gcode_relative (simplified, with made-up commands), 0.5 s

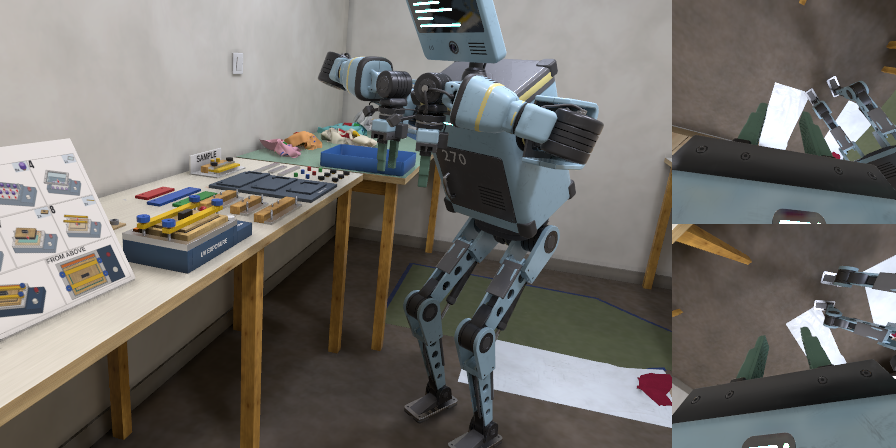R 420 -11 980, 0 -1 -100, -95 -33 0, 46. L 470 176 985, 0 -1 -100, -74 -68 0, 46. Base. Camera 1385 1068 1250, -57 -77 -29, -81 58 6

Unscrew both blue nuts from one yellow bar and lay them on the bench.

T2 G91 G1 X0.0 Y0.0 Z0.0 A0.1 B-0.1 C0.0 S45.8
M100 (base) 35.9 20.4 -2.6
